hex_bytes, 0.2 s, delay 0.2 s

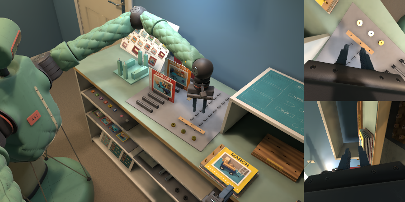R 300 884 475, 74 0 68, 10 99 -11, 22. L 225 805 834, 5 99 -15, -96 9 28, 31. Base. Camera 1758, 1 67 74, 100 -1 0

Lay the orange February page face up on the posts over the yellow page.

7FC7FC803800800800CD36258CE6EA84784A661B86800800800
